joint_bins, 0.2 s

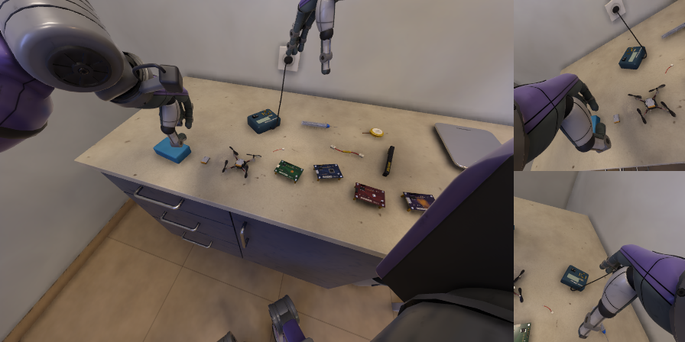R joints 21 116 29 112 97 -62 37, 503 -321 1056, 0 0 -100, 100 0 0, 96, tips 15 -12 123, 21 106 124, 4 106 125, -13 107 122. L joints 125 27 -79 113 65 -80 57, 506 -33 954, 0 1 -100, -87 49 0, 14, tips 17 -26 106, 18 -66 107, 6 -44 74, -10 -41 66. Torso joints 318. Camera 182 -35 1192, 55 -29 -78, -46 -89 0

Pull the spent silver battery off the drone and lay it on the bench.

128 128 128 128 128 128 128 255 128 128 128 128 128 128 128 128 128 128 128 128 120 117 125 120 122 139 118 46 127 136 130 126 119 131 128 128 130 128 129 130 128
